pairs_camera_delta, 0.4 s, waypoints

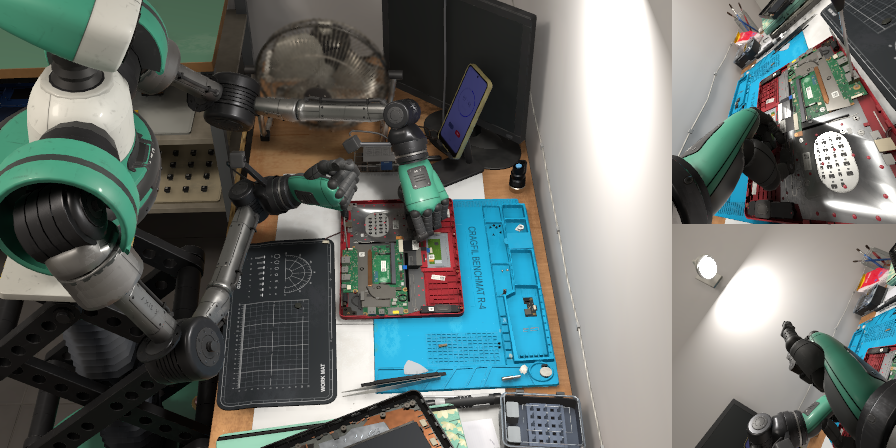R 44 -119 1623, 77 -63 9, 48 48 -74, 0, tips 54 100 77, 23 46 56, 5 44 53, -12 42 47, -29 41 43. L 145 18 1787, 7 74 67, -29 -63 72, 1, tips 18 -35 107, 18 -59 108, 6 -43 74, -10 -40 66, -22 -39 60. Base. Camera 1246, -6 -73 -68

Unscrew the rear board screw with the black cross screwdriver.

R: position x=+12 y=+17 z=-17 rotation rx=+1.7 ry=+21.8 rz=+21.2 thumb thumb_x=+1 thumb_y=+0 thumb_z=+0 index index_x=+0 index_y=+2 index_z=-1 middle middle_x=+0 middle_y=+3 middle_z=-1 ring ring_x=+0 ring_y=+1 ring_z=+0 little little_x=+0 little_y=+1 little_z=-1 | L: position x=+1 y=+4 z=+4 rotation rx=+0.8 ry=-0.1 rz=+0.8 grip=-1 thumb thumb_x=+0 thumb_y=+0 thumb_z=-1 index index_x=-1 index_y=-2 index_z=+1 middle middle_x=+0 middle_y=+0 middle_z=+0 ring ring_x=+0 ring_y=+0 ring_z=+0 little little_x=+0 little_y=+0 little_z=+0 | base forward=+0 left=+0 turn_left=+0.0
